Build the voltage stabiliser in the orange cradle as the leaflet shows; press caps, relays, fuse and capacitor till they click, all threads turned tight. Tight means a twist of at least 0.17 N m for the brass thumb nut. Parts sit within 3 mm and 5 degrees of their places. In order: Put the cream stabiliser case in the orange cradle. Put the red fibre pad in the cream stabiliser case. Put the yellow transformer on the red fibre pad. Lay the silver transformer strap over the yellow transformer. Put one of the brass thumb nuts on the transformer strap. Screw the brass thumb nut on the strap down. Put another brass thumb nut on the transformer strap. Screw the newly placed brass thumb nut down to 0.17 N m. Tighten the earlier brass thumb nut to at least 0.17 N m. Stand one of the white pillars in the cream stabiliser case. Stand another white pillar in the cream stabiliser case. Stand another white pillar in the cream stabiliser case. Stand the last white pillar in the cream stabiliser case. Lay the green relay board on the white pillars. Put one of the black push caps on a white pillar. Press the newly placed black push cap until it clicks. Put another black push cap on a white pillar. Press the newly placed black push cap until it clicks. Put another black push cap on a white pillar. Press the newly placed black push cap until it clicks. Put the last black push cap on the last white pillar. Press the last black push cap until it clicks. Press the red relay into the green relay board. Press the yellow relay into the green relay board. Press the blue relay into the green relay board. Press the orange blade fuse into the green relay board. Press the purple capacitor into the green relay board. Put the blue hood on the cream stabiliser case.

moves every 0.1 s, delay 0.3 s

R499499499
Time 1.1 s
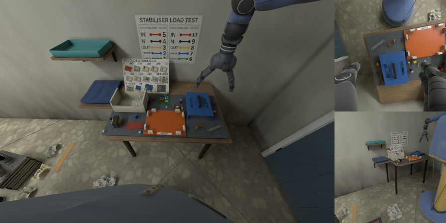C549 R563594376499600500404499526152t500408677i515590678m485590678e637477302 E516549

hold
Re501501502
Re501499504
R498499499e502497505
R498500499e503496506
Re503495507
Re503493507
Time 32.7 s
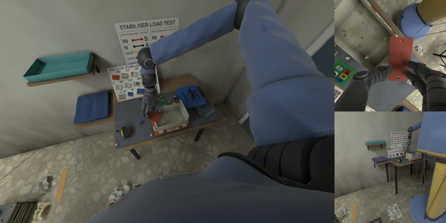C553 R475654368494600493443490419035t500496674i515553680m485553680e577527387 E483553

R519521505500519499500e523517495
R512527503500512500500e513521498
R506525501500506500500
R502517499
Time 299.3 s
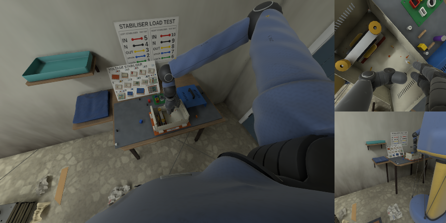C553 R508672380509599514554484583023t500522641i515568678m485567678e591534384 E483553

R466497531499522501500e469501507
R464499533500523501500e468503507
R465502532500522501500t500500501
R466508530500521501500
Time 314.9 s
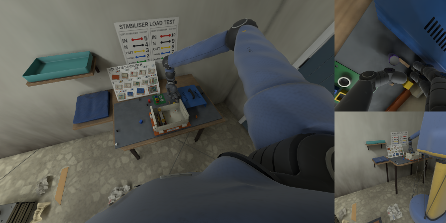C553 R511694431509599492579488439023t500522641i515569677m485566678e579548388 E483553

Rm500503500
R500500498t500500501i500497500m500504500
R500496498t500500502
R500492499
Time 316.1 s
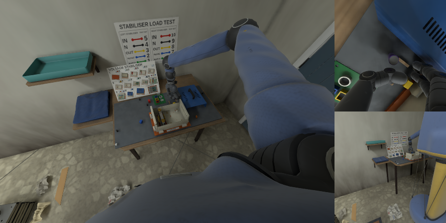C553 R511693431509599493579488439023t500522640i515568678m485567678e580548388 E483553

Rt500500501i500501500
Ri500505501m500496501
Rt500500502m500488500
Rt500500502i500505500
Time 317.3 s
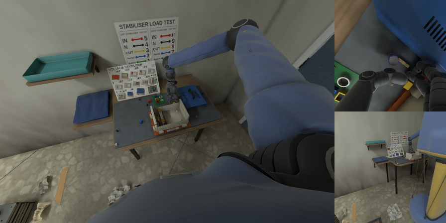C553 R511694430509599493579488439022t500522639i515578678m485555678e580548388 E483553

Rt500500502
Rt500500502
Rt500500502
R500494499t500500501
R500488498t500500498
R500485498t500499497
R500486498
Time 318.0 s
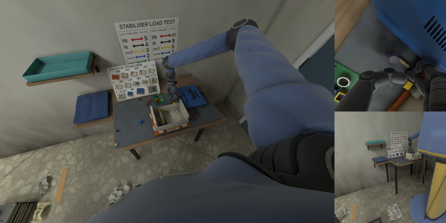C553 R511694430509599493579488439022t500522641i515578678m485555678e580548388 E483553

R500490499
R500495499
hold
Rt500501501
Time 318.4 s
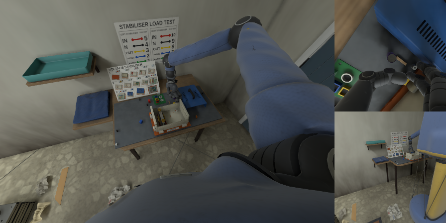C553 R512689430509599493579488439023t500521639i515578678m485555678e582546388 E483553

Rt500495508i500483502m500488500
R500490498t500452535i500472502m500493500
R500480498t500427535i500481500m500503500
R499473499t500427524i500500499m500517500
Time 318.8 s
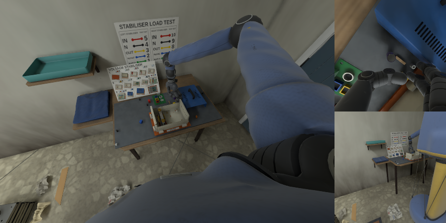C553 R512688430509599493579488439022t500521640i515578678m485554678e582545388 E483553

R499473499t500446506i500516499m500524500
R501480498t500465500i500523499m500526499
R505489495t500474499i500522499m500522499
R504499495
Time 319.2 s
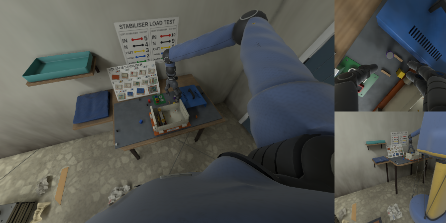C553 R512680430509599493579489439089t500448678i515560679m485559679e584541387 E483553

R502506497500500499500t500492500
R500507498t500496499m500502500
R499502499
Rt500499499
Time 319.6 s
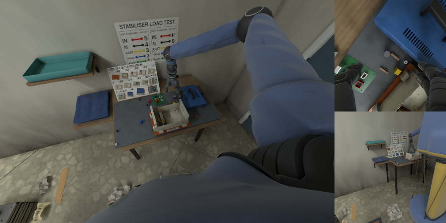C553 R513678429509599493579488439146t500415677i515584678m485584678e586539386 E483553

hold
hold
hold
hold
hold
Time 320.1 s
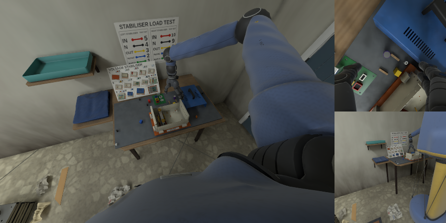C553 R513679429510599493579488439149t500413676i515585678m485586678e585540386 E483553

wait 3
Rt500509500i500492500m500491500
Rt500513500i500488500m500487500
Rt500511500i500489500m500488500
Rt500507500i500489500m500489500
Rt500505500i500496500m500495500
Rt500505500i500496500m500496500
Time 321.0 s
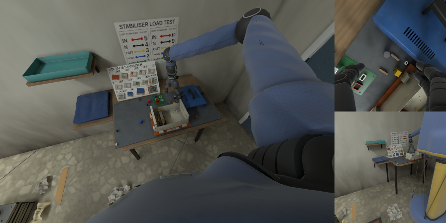C553 R513679429510599493579488439129t500424676i515575678m485575678e585540386 E483553

Rt500497501i500498500m500497500
Rt500506502i500489501m500489501
Rt500501500i500499500m500499500
Rt500510500i500494500m500495500
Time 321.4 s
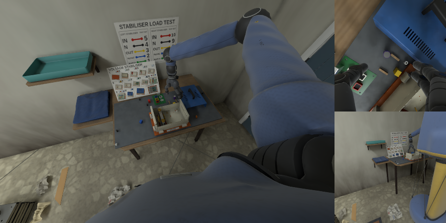C553 R513679429510599493579488439115t500430677i515569678m485568678e585540386 E483553

Rt500500498i500504499m500505499
Rt500499499m500504500
Rm500504500
hold
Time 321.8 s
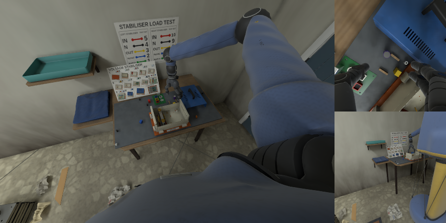C553 R513679429510599493579488439105t500435677i515563678m485562678e585540386 E483553

hold
Rt500524501
Rt500523501
Rt500527498
Rt500527494
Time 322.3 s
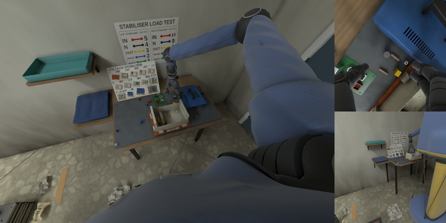C553 R513679429510599493579488439111t500433677i515566678m485566678e585540386 E483553

Rt500527492
Rt500525490
Rt500521492
Rt500517494
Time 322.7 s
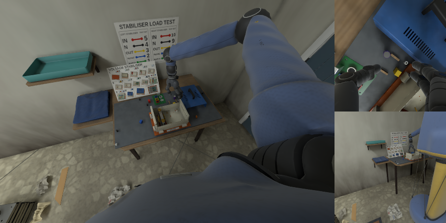C553 R513679429510599493579488439074t500470674i515566678m485566678e585540386 E483553

Rt500514496
Rt500514495
Rt500514495
Rt500513494
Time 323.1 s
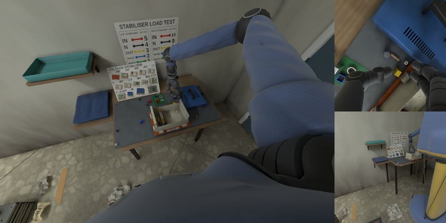C553 R513679429510599493579488439048t500496664i515566678m485566678e585540386 E483553

R499500499t500513493
R499509499
R499519499t500506496e492512503
R499521498t500503497
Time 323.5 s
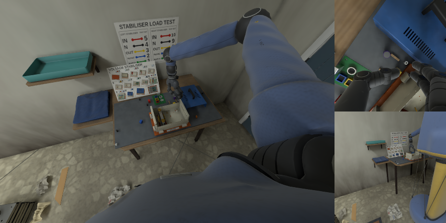C553 R513679429510599493579488439031t500513658i515566678m485566678e585540386 E483553

R499516499
R500508499
Rt500499498
Rt500498498
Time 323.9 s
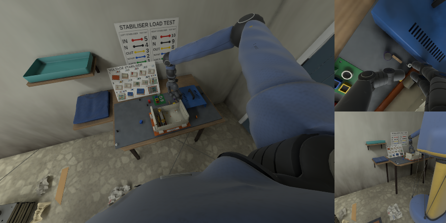C553 R513688429510599492579487439023t500521652i515566678m485566678e583544387 E483553

Rt500499498
Rt500500497
Rt500501496
Rt500502496
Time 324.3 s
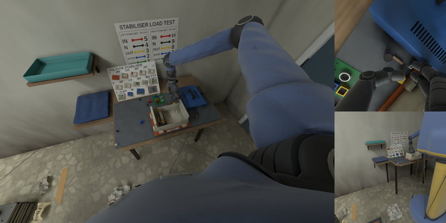C553 R513689429510599493579488439024t500519650i515566678m485566678e583546387 E483553

Rt500502496
hold
Rt500500498
Rt500499497
R500496499
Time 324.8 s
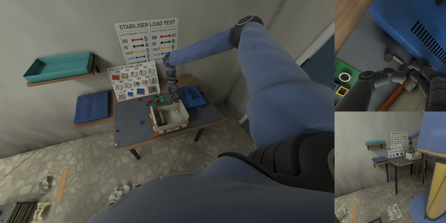C553 R513689429510599493579488439022t500521645i515566678m485566678e583546387 E483553

R500486499t500500497
R499474499t500500498
R500465499500502500500
R501463499500504500500
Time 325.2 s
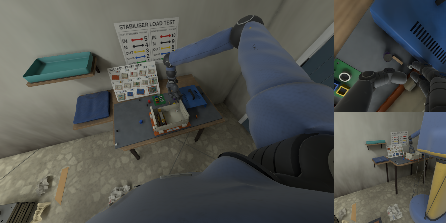C553 R513688429510599493579488439022t500521641i515566678m485566678e583545387 E483553

R504472500499508500500t500500501
R507483502499515500500
R513492505499525500500t500500502e512505497
R516496506500533500500t500500502e516510496
